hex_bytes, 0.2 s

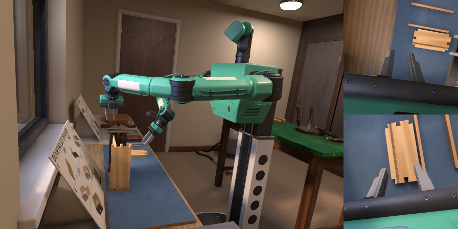R -117 414 1242, -55 82 -18, -33 -1 94, 50. L -297 260 1131, -10 94 32, 95 -1 32, 24. Base. Camera 506, 2 19 98, 100 -9 0

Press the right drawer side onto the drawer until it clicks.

8028028058067FC8028AB800800800800800800C75800800800
